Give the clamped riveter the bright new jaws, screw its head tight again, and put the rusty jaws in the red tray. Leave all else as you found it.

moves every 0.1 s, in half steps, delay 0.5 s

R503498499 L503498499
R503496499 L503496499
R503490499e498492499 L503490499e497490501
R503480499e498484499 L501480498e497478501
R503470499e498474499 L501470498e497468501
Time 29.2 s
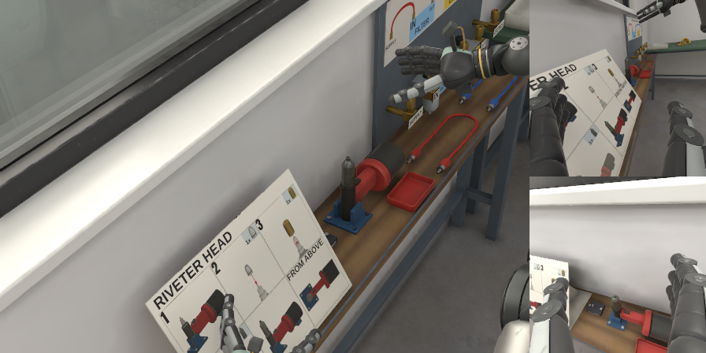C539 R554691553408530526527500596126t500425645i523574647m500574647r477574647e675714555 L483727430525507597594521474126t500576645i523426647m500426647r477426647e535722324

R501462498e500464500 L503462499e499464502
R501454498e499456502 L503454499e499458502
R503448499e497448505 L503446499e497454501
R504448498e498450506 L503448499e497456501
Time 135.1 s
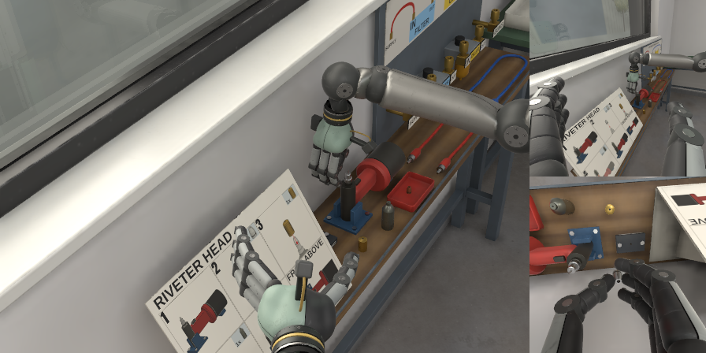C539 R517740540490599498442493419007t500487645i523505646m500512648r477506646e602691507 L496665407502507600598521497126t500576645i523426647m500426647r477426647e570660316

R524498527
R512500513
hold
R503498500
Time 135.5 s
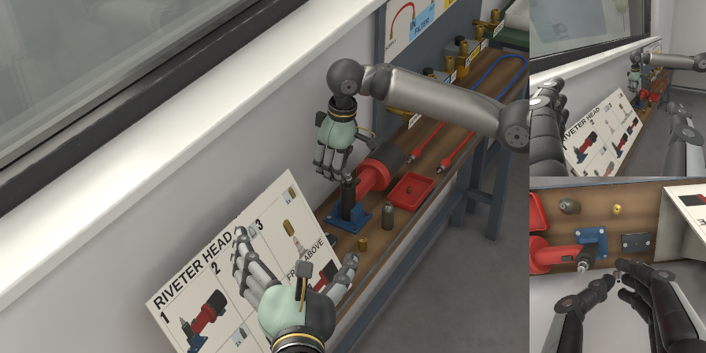C539 R520740544490599498442493419007t500487645i523505646m500512648r477506646e604691507 L496665407502507600598521497126t500576645i523426647m500426647r477426647e570660316

hold
hold
R507502507
R509506516
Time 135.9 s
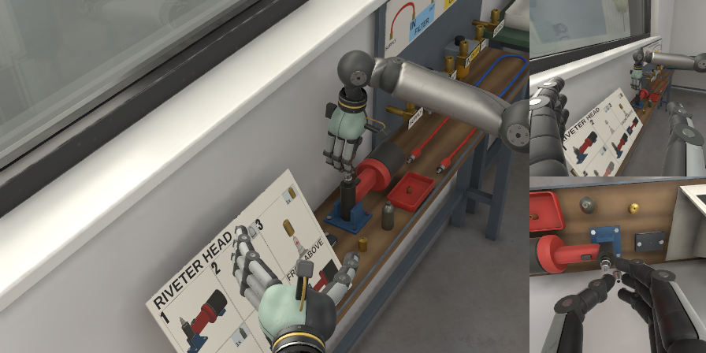C539 R525740551490599498442493419007t500487645i523505646m500512648r477506646e605692508 L496665407502507600598521497126t500576645i523426647m500426647r477426647e570660316

R512508519
R511508517
R508508512
R505508506
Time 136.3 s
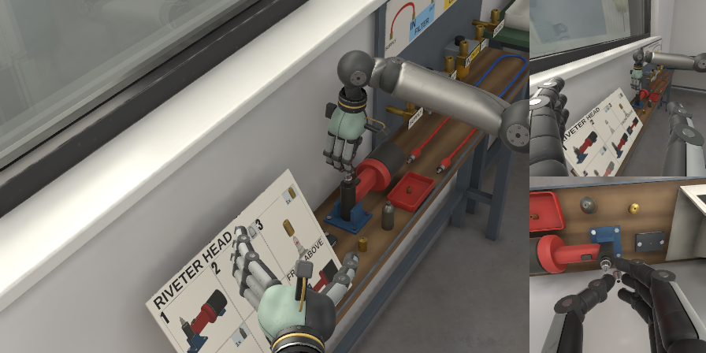C539 R525740551490599498442493419007t500487645i523505646m500512648r477506646e605692508 L496665407502507600598521497126t500576645i523426647m500426647r477426647e570660316

R503510503
R504512502
R503512500
R503510500
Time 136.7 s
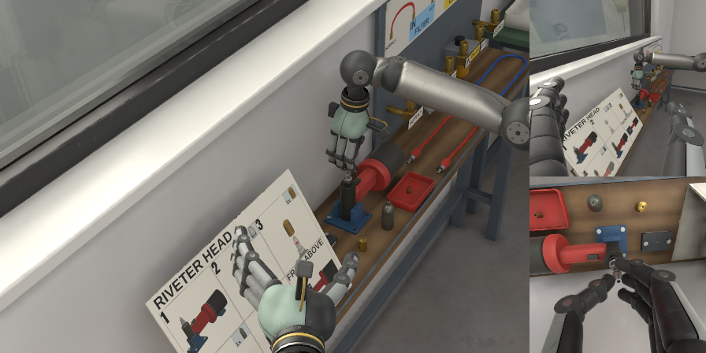C539 R527742554490600498442493419007t500487645i523505646m500512648r477506646e606692510 L496665407502507600598521497126t500576645i523426647m500426647r477426647e570660316

Rt500504499m500497499
hold
hold
Rt500501499m500498499
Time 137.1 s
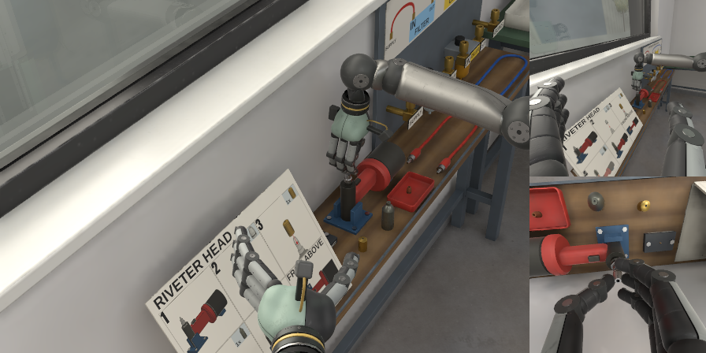C539 R527745555490600498442493419005t500488645i523505646m500510647r477506646e607692511 L496665407502507600598521497126t500576645i523426647m500426647r477426647e570660316

Rt500499500m500499500
Ri500501500m500500499r500501500
Rt500498500m500501500
R503502500t500498500i500502500r500502500
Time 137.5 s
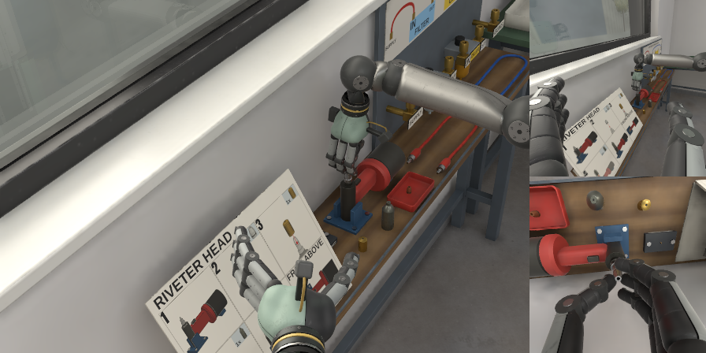C539 R527746555490599499442493419004t500489645i523505646m500511647r477506646e607692511 L496665407502507600598521497126t500576645i523426647m500426647r477426647e570660316

Rt500498500i500502500m500501500r500502500
Rt500494500i500506500m500504500r500506500
Rt500490500i500511500m500508499r500510500
Rt500493500i500511501r500510501
Rt500496500m500503500
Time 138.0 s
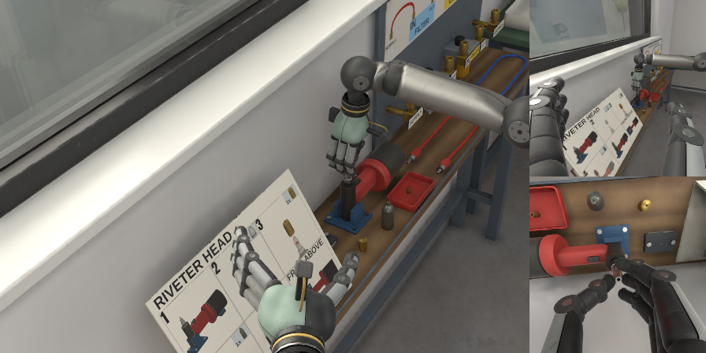C539 R527746555490599498442493419007t500488645i523506646m500513647r477506646e607692511 L496665407502507600598521497126t500576645i523426647m500426647r477426647e570660316

hold
Rr500502500
R503490500
R503478500
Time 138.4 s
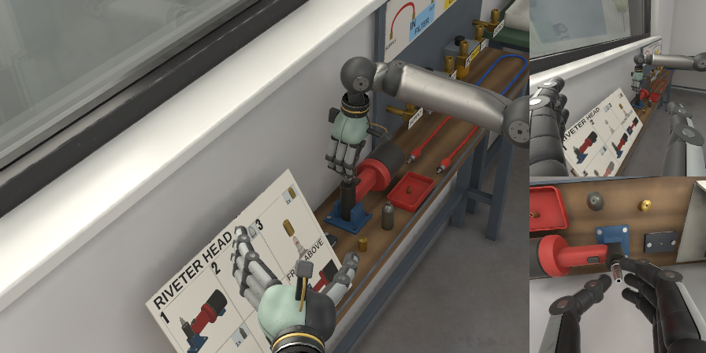C539 R527746555490600498442493419018t500481645i523513646m500518647r477513646e607692512 L496665407502507600598521497126t500576645i523426647m500426647r477426647e570660316

R504470499
R504470496
R506478489501498501500t500497500i500504500m500503500r500503500
R507488478506494503500t500495500i500505500m500505500r500505500
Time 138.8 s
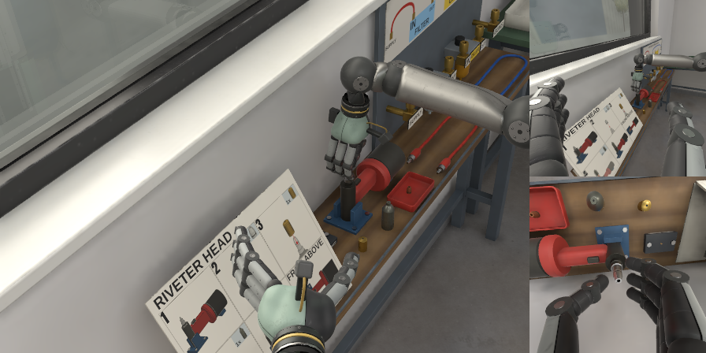C539 R527746555490600498442493419022t500479645i523519647m500519647r477518647e607692512 L496665407502507600598521497126t500576645i523426647m500426647r477426647e570660316

R510498461513490505500
R517500438518484508500
R522516426518480508500
R519538426513478502500
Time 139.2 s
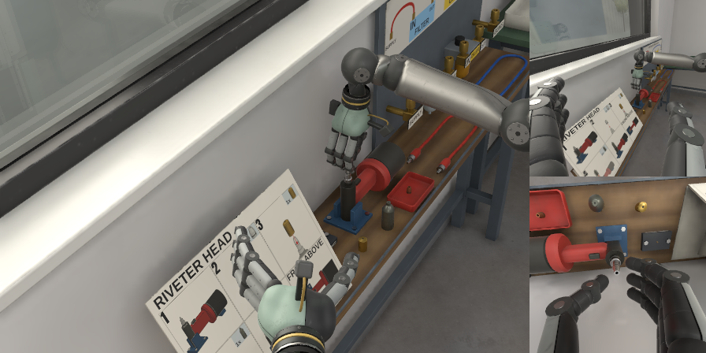C539 R527740554490599499442493419022t500479645i523519647m500519647r477519646e606692509 L496665407502507600598521497126t500576645i523426647m500426647r477426647e570660316

R514566441503478494500
R509588462494482487500
R504598475489484483500
R502594479487484482500
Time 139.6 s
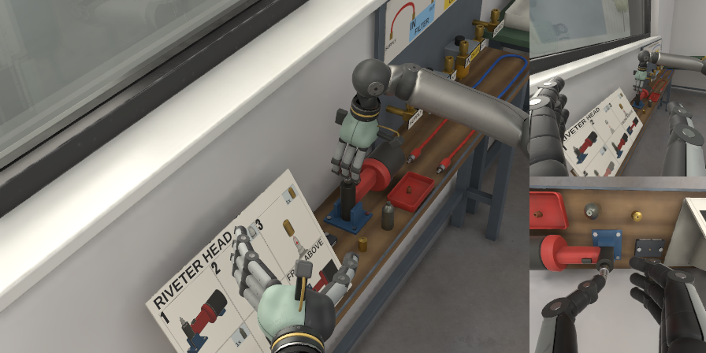C539 R530740543485599508451499413031t500475645i523523647m500524647r477524646e614696504 L496665407502507600598521496126t500576645i523426647m500426647r477426647e570660316

R505576482489488485500
R505550487495492491500
R503526494496494496500
hold
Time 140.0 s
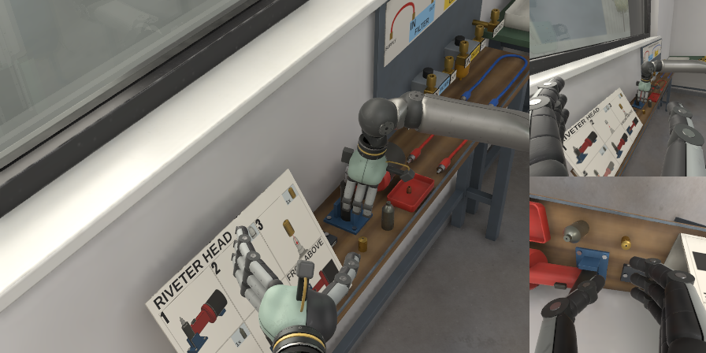C539 R532756531490599507465503407032t500474645i523524647m500524647r477524647e622699506 L496665407502507600598521497126t500576645i523426647m500426647r477426647e570660316

R503500500
hold
hold
hold
